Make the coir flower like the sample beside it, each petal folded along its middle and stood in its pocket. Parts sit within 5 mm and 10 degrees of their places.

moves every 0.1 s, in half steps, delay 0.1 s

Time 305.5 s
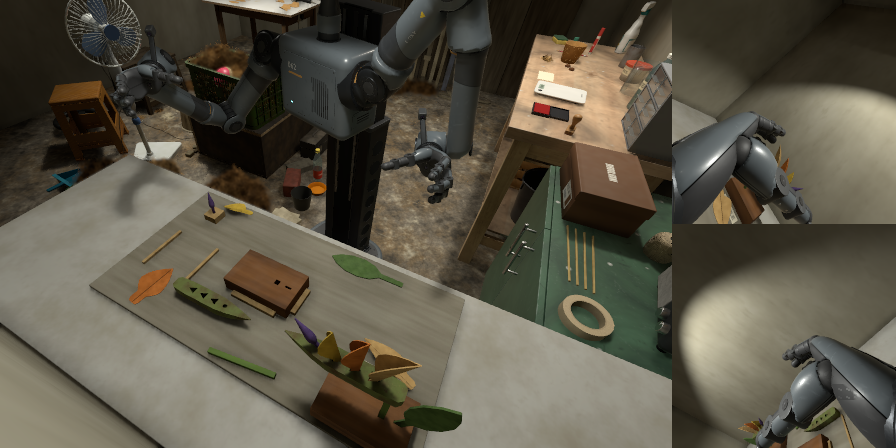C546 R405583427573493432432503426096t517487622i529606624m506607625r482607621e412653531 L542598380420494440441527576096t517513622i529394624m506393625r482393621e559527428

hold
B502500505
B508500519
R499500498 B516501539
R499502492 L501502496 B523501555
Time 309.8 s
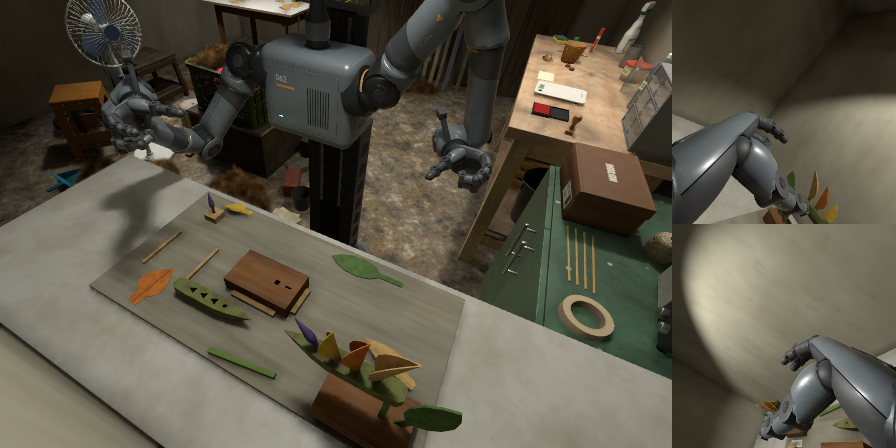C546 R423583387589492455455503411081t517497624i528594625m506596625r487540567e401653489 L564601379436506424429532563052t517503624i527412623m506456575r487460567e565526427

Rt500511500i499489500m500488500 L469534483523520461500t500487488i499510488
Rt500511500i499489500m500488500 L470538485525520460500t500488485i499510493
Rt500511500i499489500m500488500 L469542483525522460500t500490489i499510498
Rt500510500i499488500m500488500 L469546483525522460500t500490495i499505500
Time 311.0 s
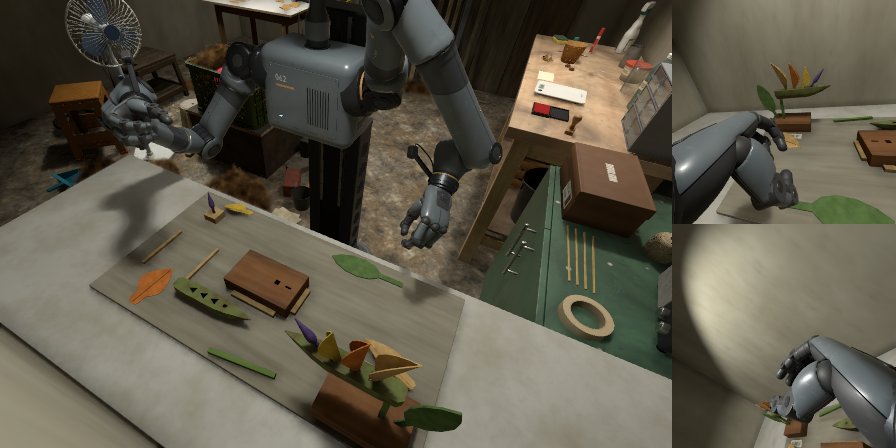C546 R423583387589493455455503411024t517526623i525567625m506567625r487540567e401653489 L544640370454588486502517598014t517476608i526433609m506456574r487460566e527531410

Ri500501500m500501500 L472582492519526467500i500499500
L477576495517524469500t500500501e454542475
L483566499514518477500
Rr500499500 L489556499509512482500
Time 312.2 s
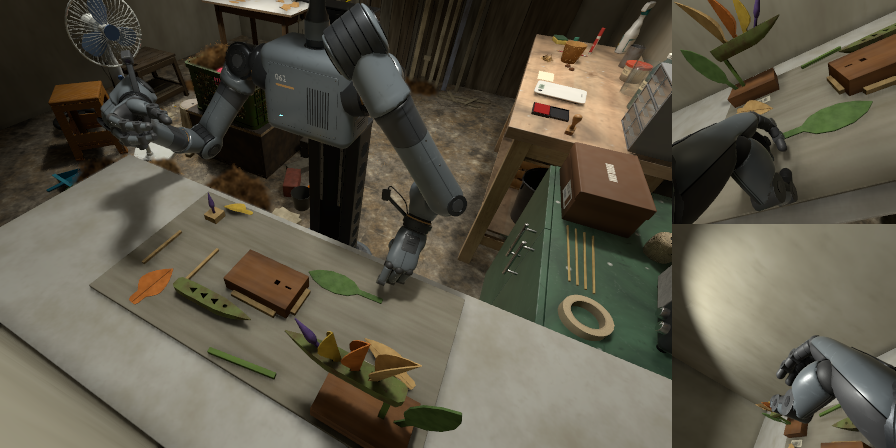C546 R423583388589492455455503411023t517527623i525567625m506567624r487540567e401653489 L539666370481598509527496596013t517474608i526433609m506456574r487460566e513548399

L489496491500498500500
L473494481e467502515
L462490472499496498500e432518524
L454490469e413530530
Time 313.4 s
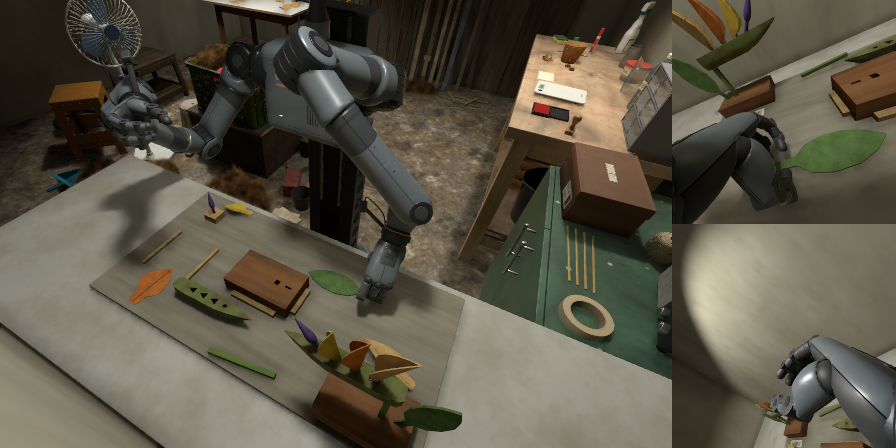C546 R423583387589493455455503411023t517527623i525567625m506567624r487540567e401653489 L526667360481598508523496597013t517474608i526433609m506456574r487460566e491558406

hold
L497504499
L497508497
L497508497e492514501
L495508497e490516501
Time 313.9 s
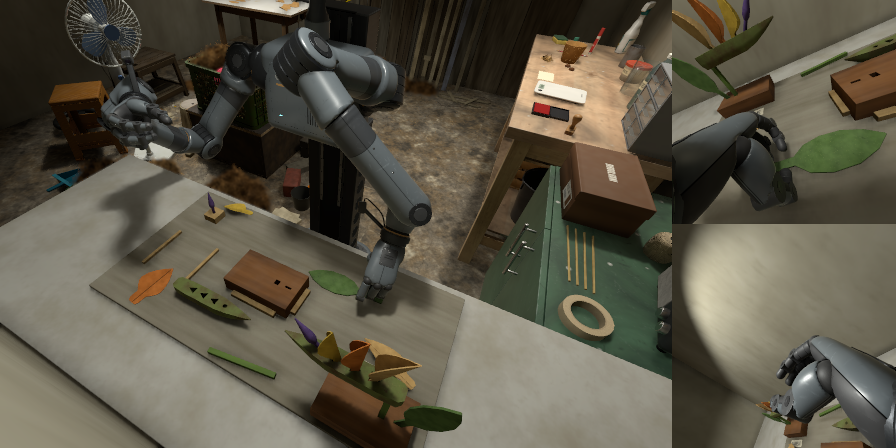C546 R423583387589492455455503411023t517527623i525567625m506567624r487540567e401653489 L526668360481598508523496597013t517474608i526433609m506456574r487460566e491559406

L495508497e492514501
L497508497e495514497
L497510499e497516497
L497510499500502500500e497512497
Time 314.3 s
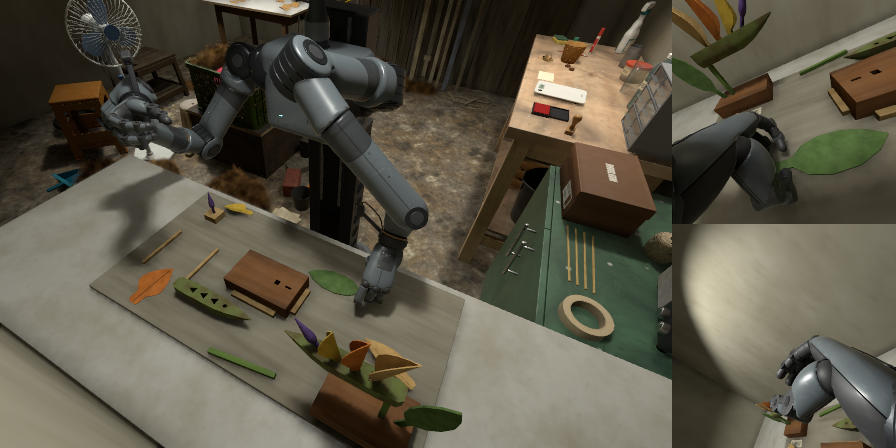C546 R423583387589492455455503411023t517527623i525567625m506567624r487540567e401653489 L525670359481598508523496597013t517474608i526433609m506456574r487460566e489562406

L497510499e497512497
L499510498e497512497
L500510500e499514496
L500510500e496510499
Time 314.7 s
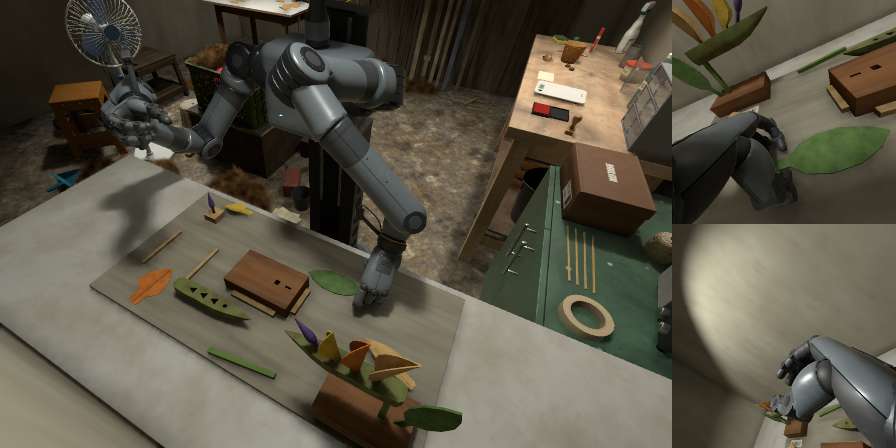C546 R423583387589492455455503411023t517527623i525567625m506567624r487540567e401653489 L524672359481598509524496597013t517474608i526433609m506456574r487460566e488565405

L501510502e496510499
L500500500t500501500e500498500
L500498500
hold
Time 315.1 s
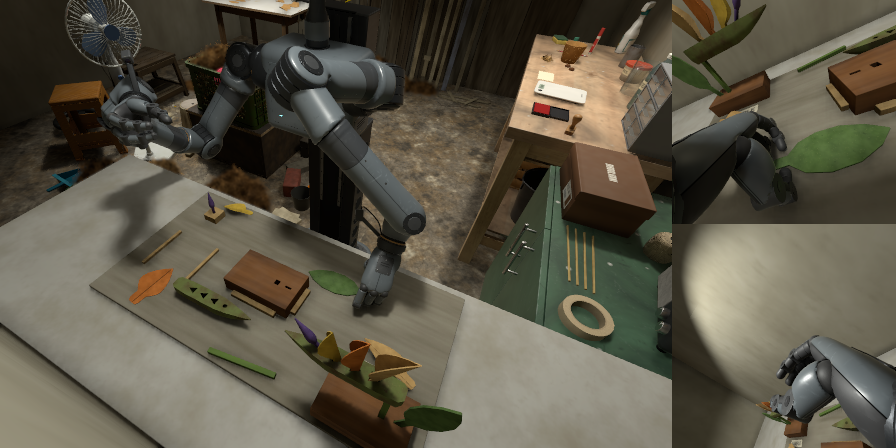C546 R423583388589492455455503411023t517527623i525567625m506567624r487540567e401653489 L524673359481598508524496597013t517474608i526433609m506456574r487460566e488566405

hold
hold
hold
Lt500495500i500505500
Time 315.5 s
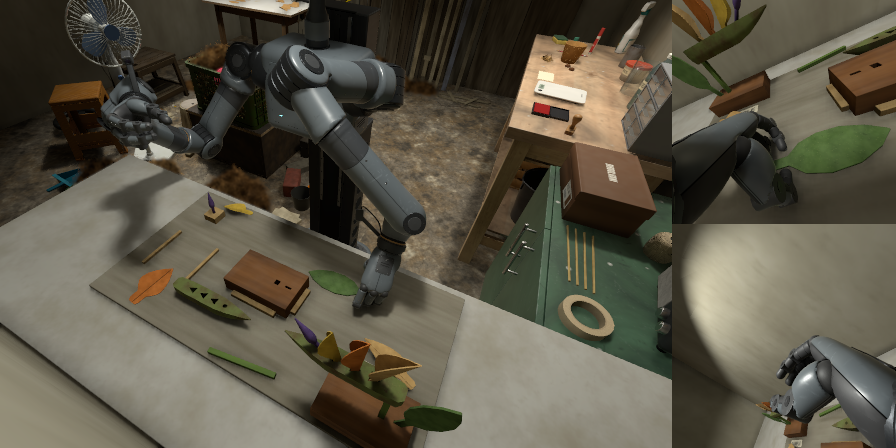C546 R423583388589492455455503411023t517527623i525567625m506567624r487540567e401653489 L524673359481598508524496597014t517475608i526433609m506456574r487460566e488566405

hold
Li500505500
Lt500498500i500505500
Li500505500
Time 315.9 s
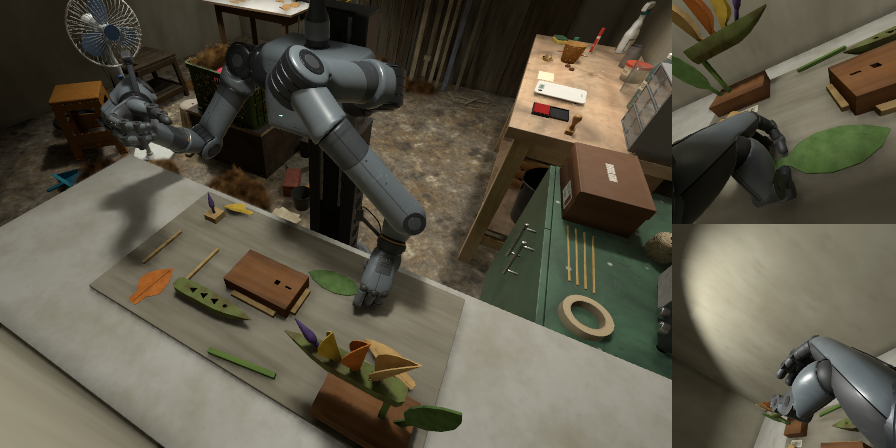C546 R423583387589492455455503411023t517527623i525567625m506567624r487540567e401653489 L524673359481598508524496597006t517470608i525438609m506456574r487460566e488566405

Lt500498500i500505500
Lt500498500i500505500
Lt500496500i500505500
Lt500499499i500502499
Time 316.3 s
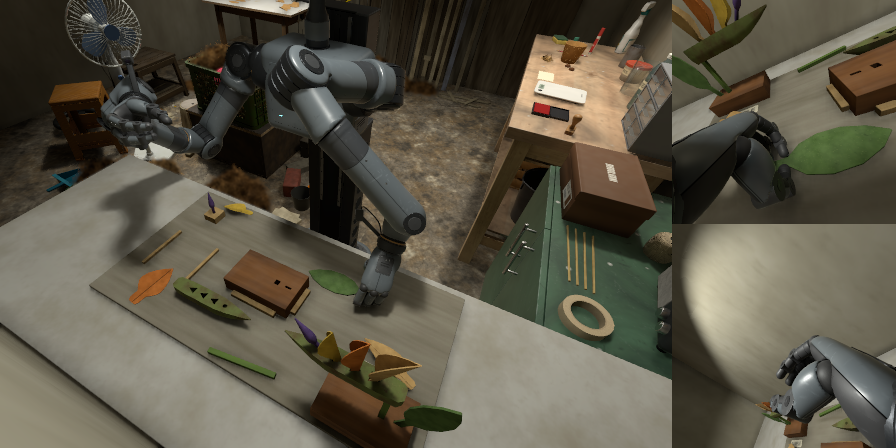C546 R423583387589492455455503411023t517527623i525567625m506567624r487540567e401653489 L524673359481598508523496597002t517469608i525443610m506456574r487460566e488566405

L501502502t501495497i500505496m500500498r500499498
Lt501493496i500507495m500500497r500500497
Lt501494497i500505496m500500497r500500497
L502502499t501497499i500503498m500500497r500500497
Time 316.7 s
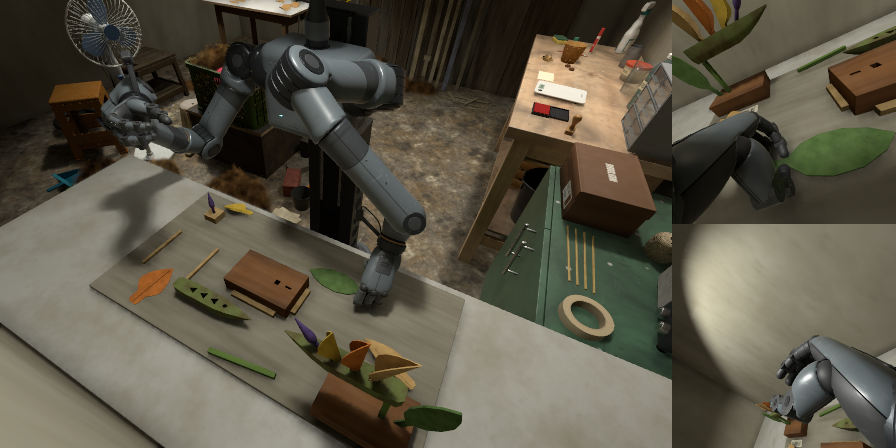C546 R423583387589492455455503411023t517527623i525567625m506567624r487540567e401653489 L524673359481598508524496597002t517469607i525444609m506456572r487460564e488566405

Lm500500497r500500497
Li500504498m500500497r500500497
L500502500t500497499m500500497r500500497
Lt501496498m500500497
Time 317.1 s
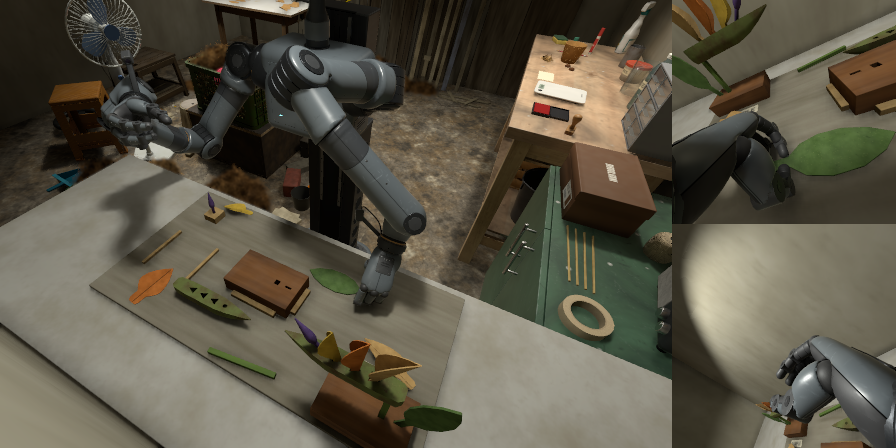C546 R423583388589492455455503411023t517527623i525567625m506567624r487540567e401653489 L524673359481598508524496597002t517469607i525444609m506456568r487460560e488566405

Lt501495498i500505497m500500497r500499498
Lt501494498i500506497m500500497
Lt501493497i500507496m500499498r500499499
Lt501492497i499508496r500499499
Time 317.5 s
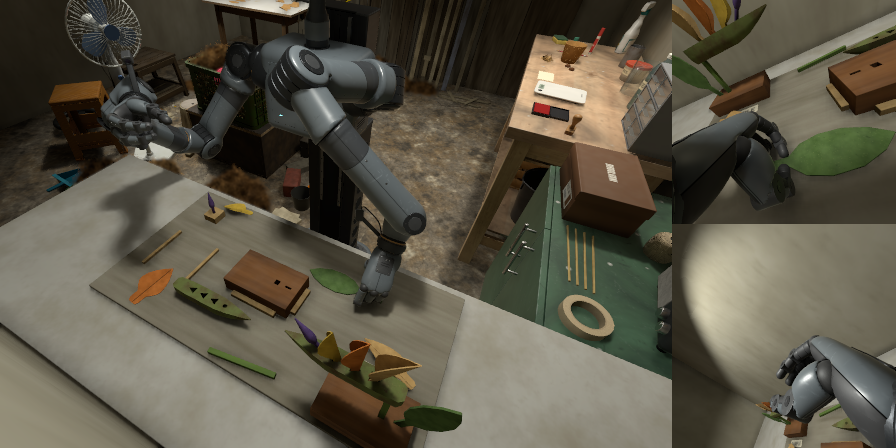C546 R423583388589492455455503411023t517527623i525567625m506567624r487540567e401653489 L524673359481598508524496597002t517469607i525444609m506456564r487459558e488566405

Li499508495m500499499r500499499
Lr500499499
L500498500
L500494500
L500488500t501494498i500506497
L500480500t501497499i500503498
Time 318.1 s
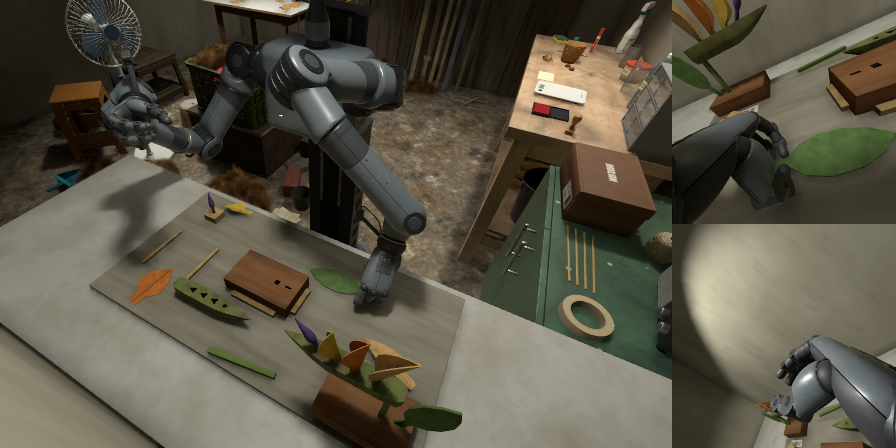C546 R423583387589492455455503411023t517527623i525567625m506567624r487540567e401653489 L525672359481598509523496597003t517469607i525444609m506455563r486457557e488566405

L500476500
L500476500m500500501e508474506
L500482500e513474502
L500490500t500495499i499505498
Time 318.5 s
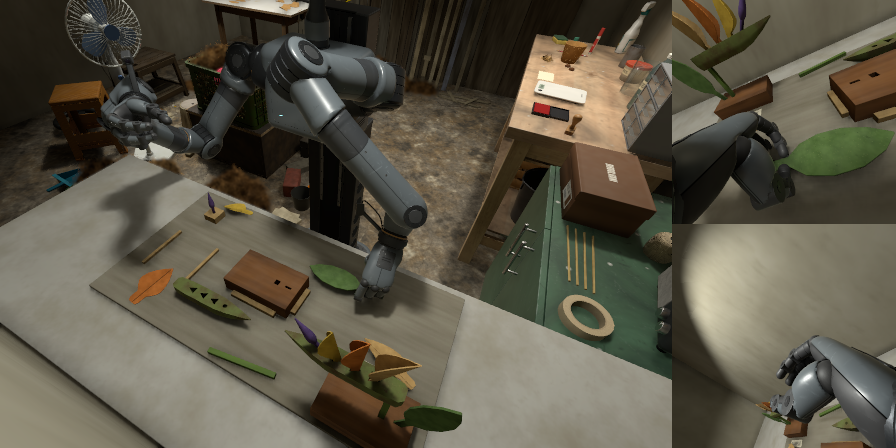C546 R423583387589492455455503411023t517527623i525567625m506567624r487540567e401653489 L524668359481598508524496597003t517469607i525444609m506455563r486457557e488562407

hold
hold
hold
R518502496510494497500 L500490500501494508500
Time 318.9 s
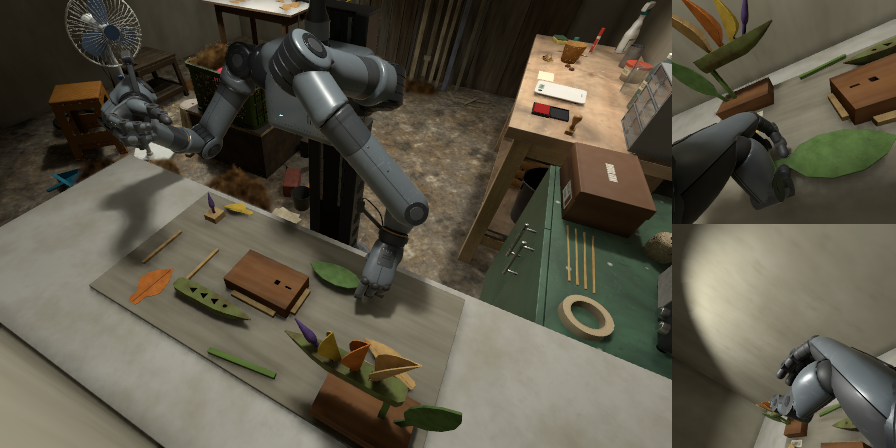C546 R423583387589492455455503411023t517527623i525567625m506567624r487540567e401653489 L524667359481598508524496597002t517468608i525444609m506455564r486457557e489560407

R539504492519488494500 L500478500499488515500
R563508486530484490500 L502464499497484524500
R577514484541482489500 L502456499497480530500
R586522481548482491500e483466453 L501450502498476534500
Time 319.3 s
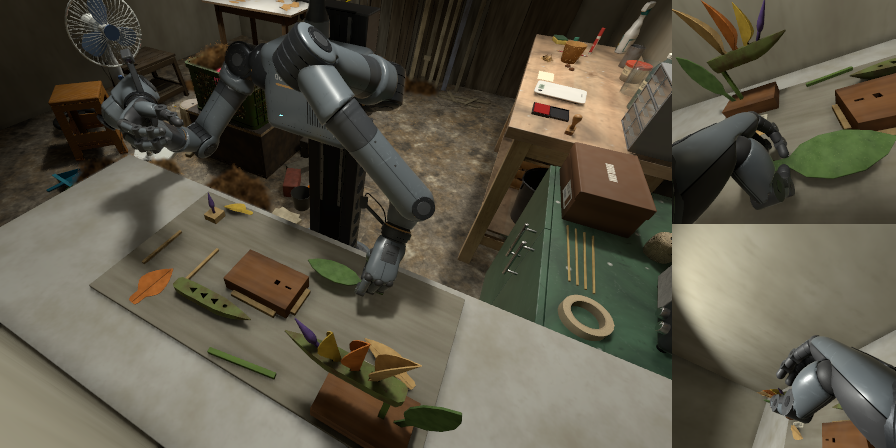C546 R431584386592494461463517409024t517527623i525567625m506567624r487540567e398650486 L524662359471595506516499599002t517468608i525444609m506455564r486457557e492556406

R592528479551484494500e489464445 L499448503497474535500
R593534481550492499500e491462446 L498446501497474535500
R590540486549500503500e494462447 L498446501495474537500
R590544492544512507500e495462453 L499448503495474537500
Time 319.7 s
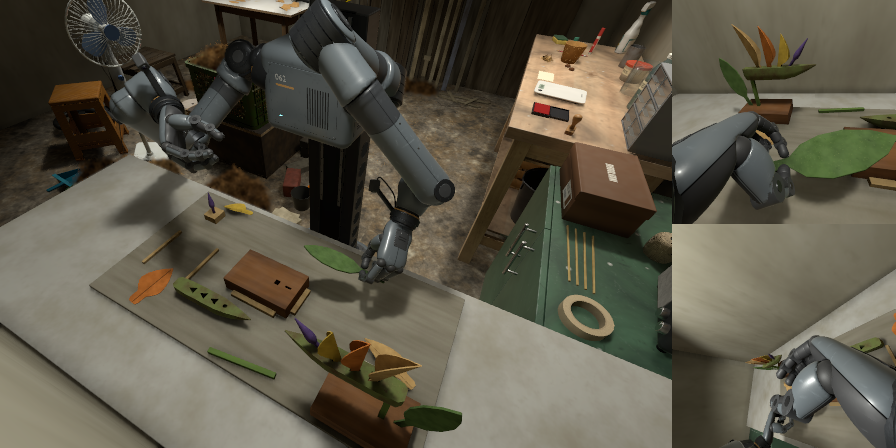C546 R451590382595501470474551418024t517527623i525567625m506567624r487540567e395643476 L523650359447585496497503600002t517468608i525444609m506455564r486457557e500547407

R590546498540526512500e501462451 L499448503497474537500
R591548502530538515500e511464448 L497452503496476533500
R591548502519546515500e525468441 L497458503497480530500
R589546496510548511500e542474436 L499464503498484526500
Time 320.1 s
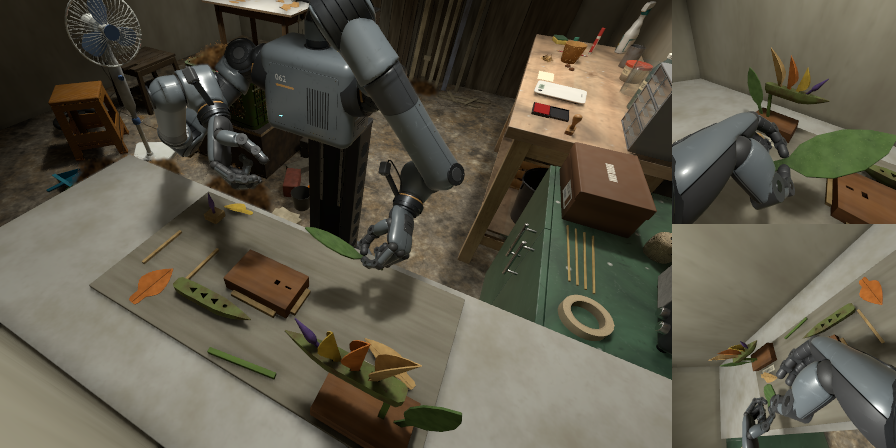C546 R470601380588519456457569442024t517527623i525567625m506567624r487540567e396635465 L522638359429567481476503597002t517468608i525444609m506455564r486457557e508538410

R592544491503548510500e558472431 L498470501499486521500
R589542488496542508500e549454432 L498478501499488515500
R579538485493534504500e540436435 L498484501497492511500
R564536484492526502500e537434444
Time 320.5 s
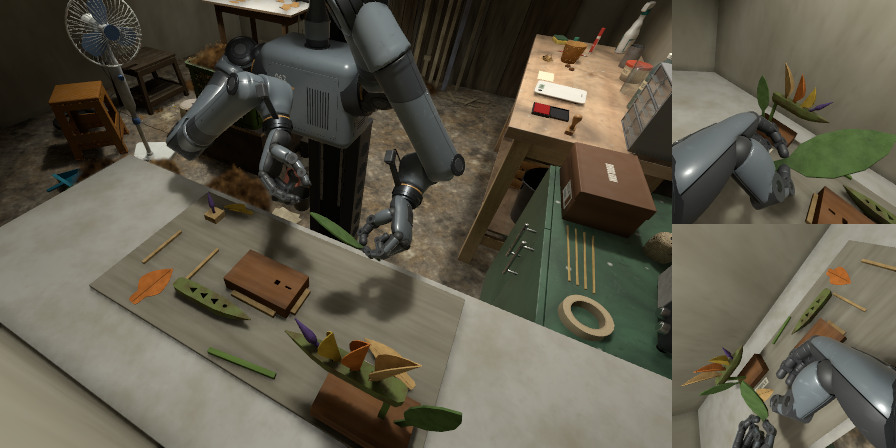C546 R489611378566526430435566463024t517527623i525567625m506567624r487540567e406628451 L521631358421555471465499594002t517468608i525444609m506455564r486457557e512533413

R553530483494520502500e538442454 L500498500501498502500
R538522479496512501500e527448466
R522512478e514458479
R511504488e505476490
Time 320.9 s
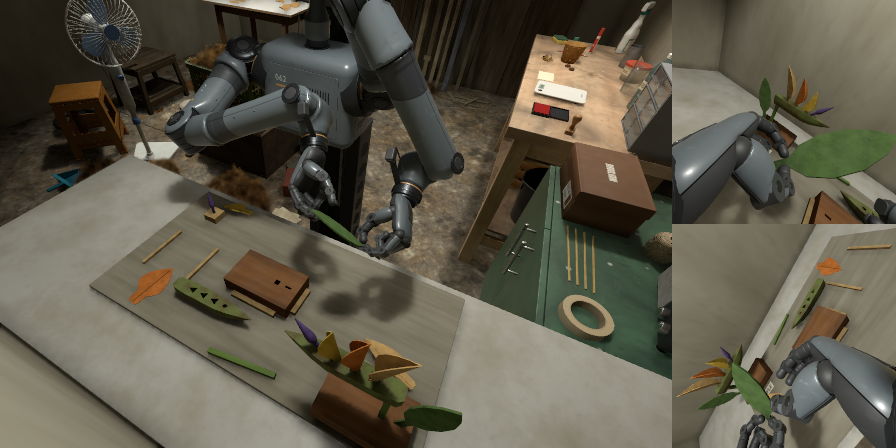C546 R501618373554522419429563470024t517527623i525567625m506567624r487540567e413615440 L521630358420552469463498593002t517468608i525444609m506455564r486457557e513533413

R503500497
R500500500
hold
R501500497
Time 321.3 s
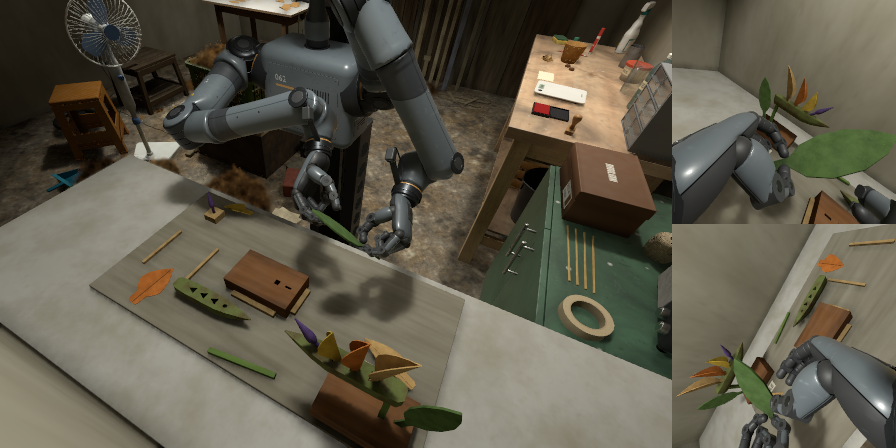C546 R502618371554523419429563470024t517527623i525567625m506567624r487540567e414612439 L521630358420552469463498593002t517468608i525444609m506455564r486457557e513533413

R510504486496502501500e510486493 Lt502495498r500500501
R520510470492502502500e516464484
R528512462e525460481 L500500500
R527510460498500501500e528462483
